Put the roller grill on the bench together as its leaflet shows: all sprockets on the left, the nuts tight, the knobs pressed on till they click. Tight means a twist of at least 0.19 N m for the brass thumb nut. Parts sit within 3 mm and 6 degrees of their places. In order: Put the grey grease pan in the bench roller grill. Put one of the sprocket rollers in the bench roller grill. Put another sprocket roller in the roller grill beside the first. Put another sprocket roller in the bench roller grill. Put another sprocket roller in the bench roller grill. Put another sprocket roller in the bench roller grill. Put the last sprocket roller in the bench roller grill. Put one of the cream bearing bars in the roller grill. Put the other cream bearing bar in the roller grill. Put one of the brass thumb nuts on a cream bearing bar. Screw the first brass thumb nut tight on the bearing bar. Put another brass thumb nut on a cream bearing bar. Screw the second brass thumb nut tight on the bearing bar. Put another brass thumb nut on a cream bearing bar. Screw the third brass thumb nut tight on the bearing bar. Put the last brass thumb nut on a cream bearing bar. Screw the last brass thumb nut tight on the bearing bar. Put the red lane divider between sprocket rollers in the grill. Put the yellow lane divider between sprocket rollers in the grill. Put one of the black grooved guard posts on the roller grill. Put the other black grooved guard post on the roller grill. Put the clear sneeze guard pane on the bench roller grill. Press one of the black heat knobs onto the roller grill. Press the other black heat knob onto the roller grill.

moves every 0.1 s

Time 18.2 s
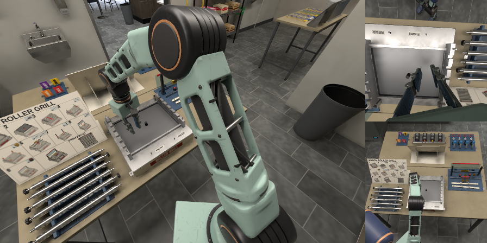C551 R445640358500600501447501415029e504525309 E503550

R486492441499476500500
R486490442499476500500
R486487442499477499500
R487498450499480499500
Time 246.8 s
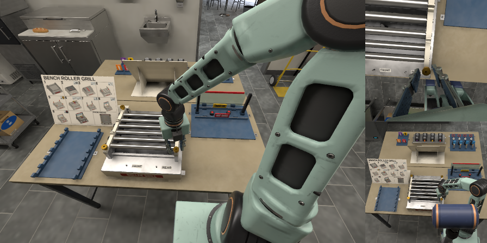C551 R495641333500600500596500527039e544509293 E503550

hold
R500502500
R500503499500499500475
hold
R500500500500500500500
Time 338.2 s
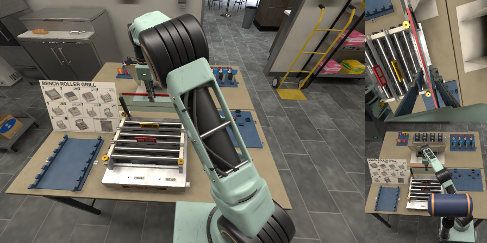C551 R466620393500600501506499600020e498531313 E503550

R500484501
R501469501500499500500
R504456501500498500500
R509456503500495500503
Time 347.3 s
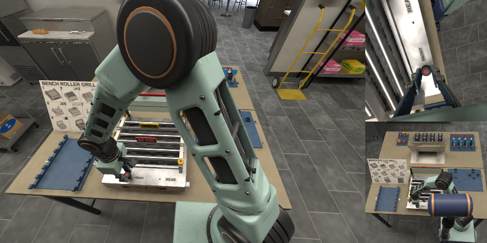C551 R442658311500600500494500400028e498521299 E503550

R500506500
R500506500
R500506500
R500505500
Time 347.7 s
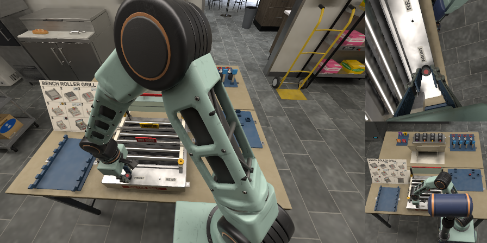C551 R442660311500600500494500400028e497522299 E503550

R500505500
R500508500
R500510500
R499500500
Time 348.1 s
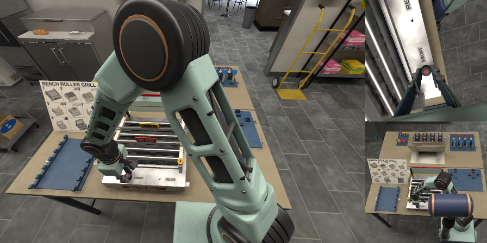C551 R441661312500600501494501400028e496523300 E503550

hold
hold
hold
hold
hold
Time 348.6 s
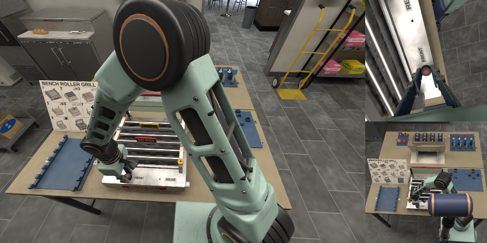C551 R442661311500600500494500400028e496523299 E503550

R500499500
R500498500
hold
hold
hold
R500500500
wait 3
R500500500500500500510
hold
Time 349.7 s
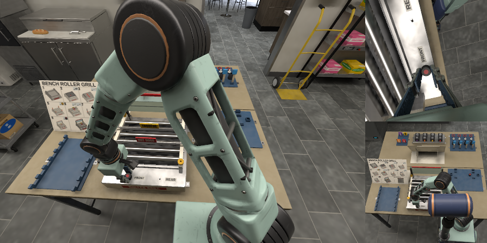C551 R442661311500600500494500400028e497523299 E503550

hold
hold
R501493500
R501477500
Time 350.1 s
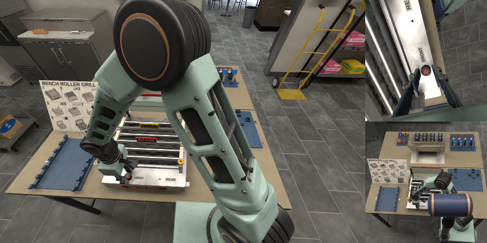C551 R442660311500600500494500400038e497522299 E503550

R508465505
R527465515
R544471524
R553478528
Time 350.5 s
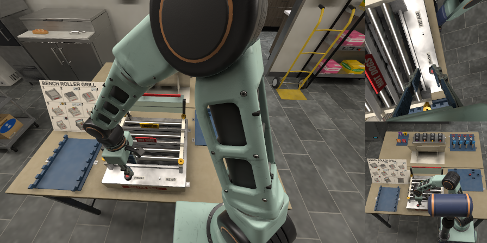C551 R452645317500600501494500400038e511513294 E503550

R557482530
R557486529
R558487531
R557490530
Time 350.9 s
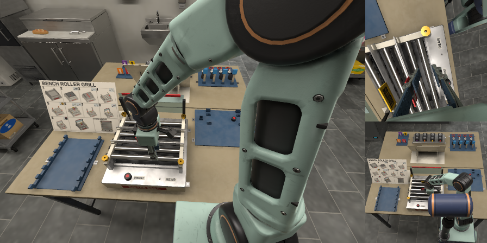C551 R477638329499600500494500400038e526508287 E503550

R558494531
R558498531
R558501531
R557504530
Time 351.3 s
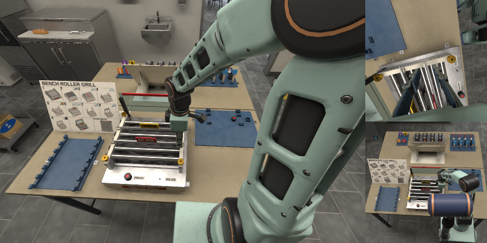C551 R500637341499600500494500400038e534506286 E503550

R556508531
R554511536
R552512540500500499500
R549512541
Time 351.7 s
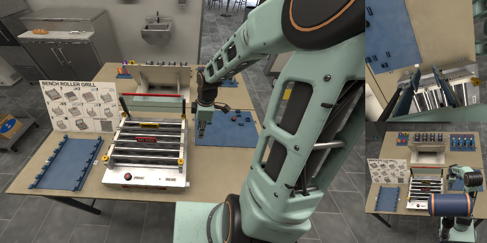C551 R527641357499600499494499400038e542510295 E503550

R548512541
R548513543
R548513544
R548512543
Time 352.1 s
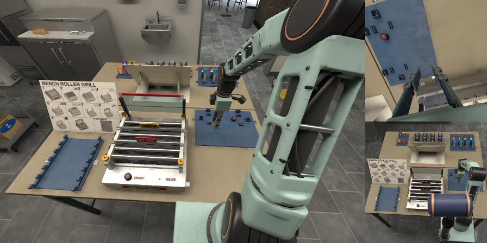C551 R549647375500600499494499400038e552519309 E503550

R547512543
R549513544
R549513544
R548513544
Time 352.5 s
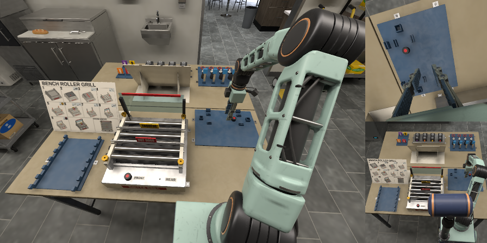C551 R571652393500600498494498400038e563533321 E503550

R544513540
R536514532
R523514521
R511513511
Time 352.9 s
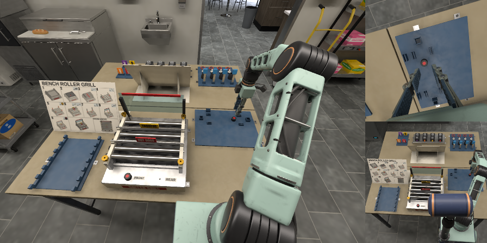C551 R587658406500600498494498400038e570548330 E503550

R502510504
R499506501
R498504500501500500500
hold
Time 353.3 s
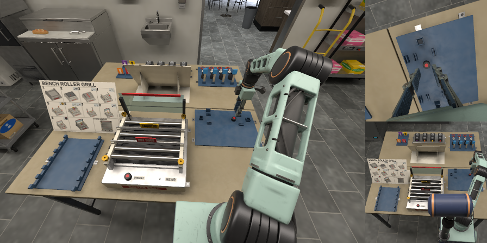C551 R587661407500600499494499400038e571550331 E503550

hold
hold
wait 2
R500509499500501500500
R500519498
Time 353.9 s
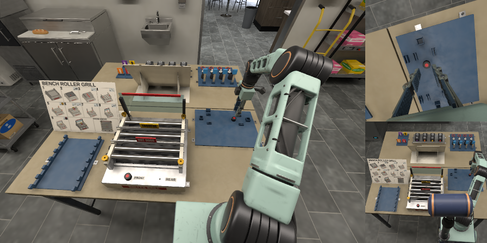C551 R587662407500600500494500400038e571551331 E503550

R499524499
R499524500
R500523500
R500522500
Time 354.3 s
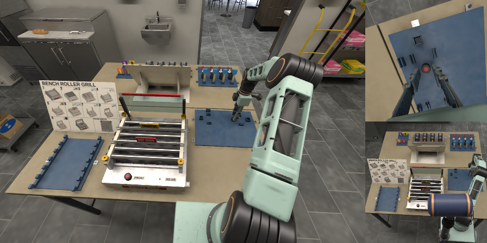C551 R587673406500600499493499400038e572556333 E503550

R500513500
hold
hold
R500500500500501500481
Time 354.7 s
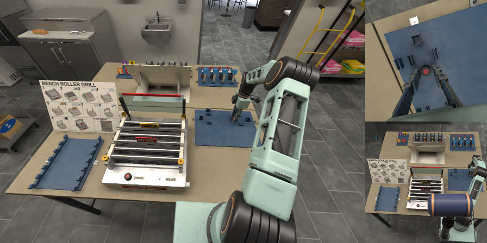C551 R587676406500600500493500400038e572558334 E503550

hold
hold
hold
hold
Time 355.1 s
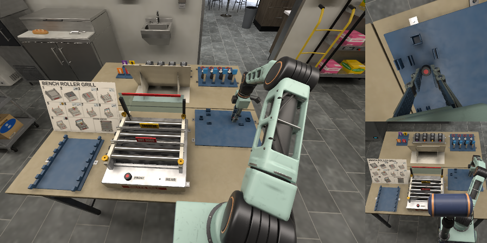C551 R587676406500600500492500400029e572558334 E503550

hold
R498485498
R493471493
R478470480
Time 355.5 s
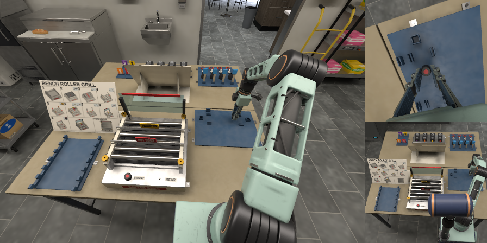C551 R585669404500600500492500400029e571553332 E503550

R464476466
R456480460
R455480459499499501500
R456482460
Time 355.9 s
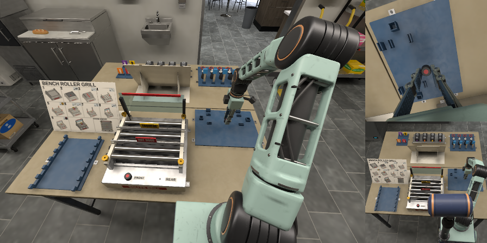C551 R569661390500600501493501400029e563534322 E503550

R456482459
R457482460499500500500
R456481459
R456481459
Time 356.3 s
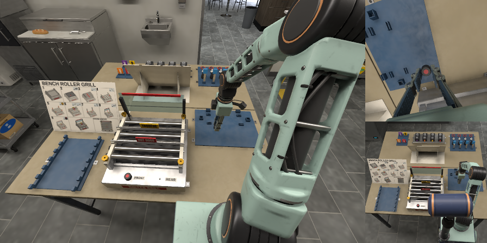C551 R547652370500600501493501400029e552520310 E503550

R456482460
R456482460
R457482461498500500500
R457482460
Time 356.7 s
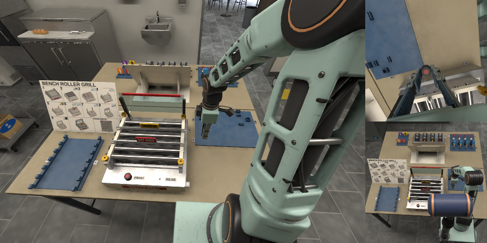C551 R530645356500600501492501400029e542511296 E503550

R456481460
R456481459
R457484460
R455489459
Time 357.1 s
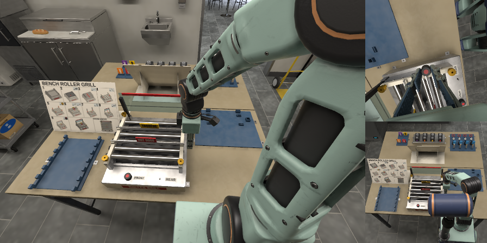C551 R508636336500600501492501400029e535505280 E503550

R455496459
R456504461
R458511463
R459522464
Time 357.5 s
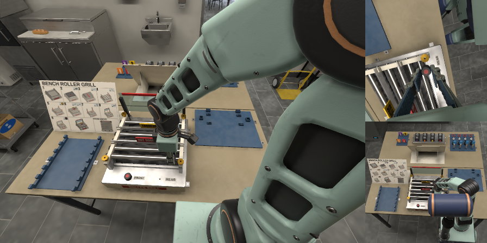C551 R489639319500600500492500400029e530504275 E503550

R462531467
R469531474
R478525481
R488519489
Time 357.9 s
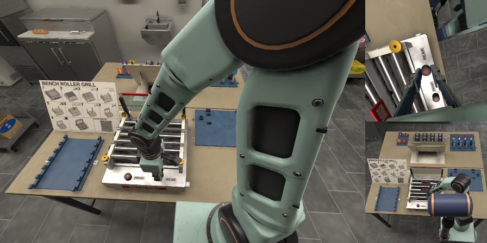C551 R477651309500600499493500400029e522508286 E503550

R496513497
R500508500
R500503500
R500501500
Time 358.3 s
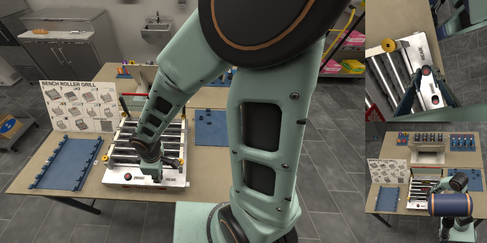C551 R477654309500600499492499400029e519509290 E503550

hold
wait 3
R499501500
R499501501
R499502501
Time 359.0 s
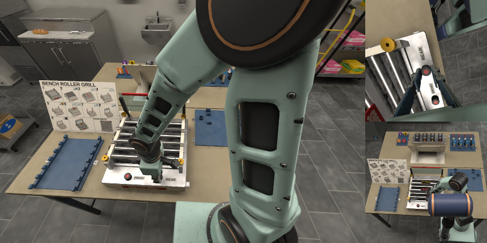C551 R477655309500600499492499400029e519510290 E503550

R499504501
R500506500
R500506500
R500505500
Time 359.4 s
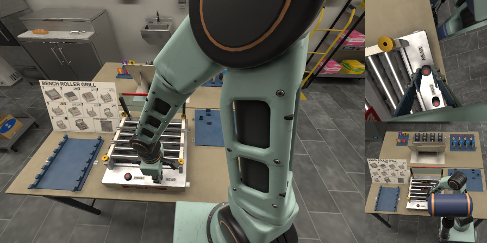C551 R477657309500600499492499400029e517511292 E503550

R500505500
R500505500
R500506500
R500506500
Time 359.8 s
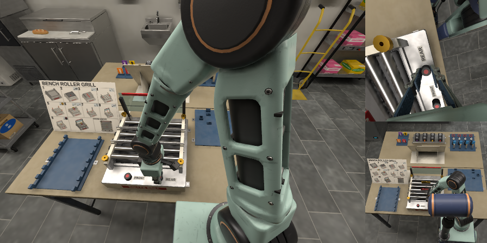C551 R477659309500600499492499400029e516512294 E503550

R500505500
R499506500
R499506500
R499508500
